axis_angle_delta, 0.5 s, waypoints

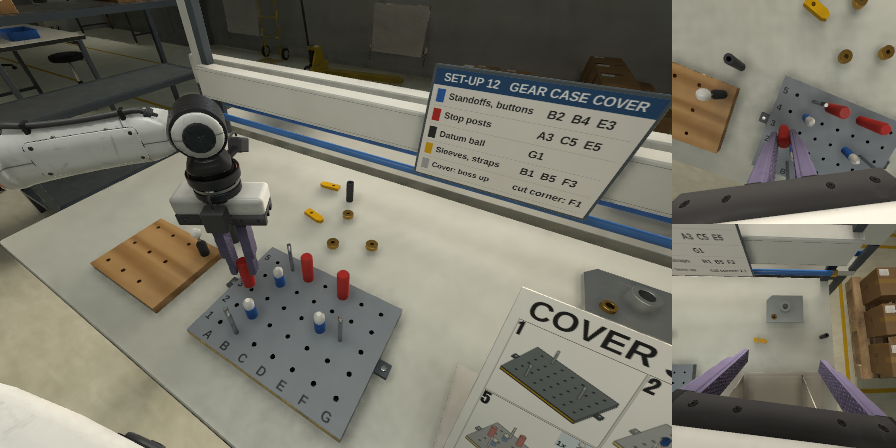R 438 -334 309, 28 -9 -95, -31 -95 0, 128. L 403 309 92, 0 0 -100, 36 -93 0, 22. Base. Camera 148 31 500, 69 27 -67, 37 -93 0

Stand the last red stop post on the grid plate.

right position: 0.0 0.0 0.0
left position: -0.1 0.0 -0.6; gripper: 0.0
base: 0.0 0.0 0.0
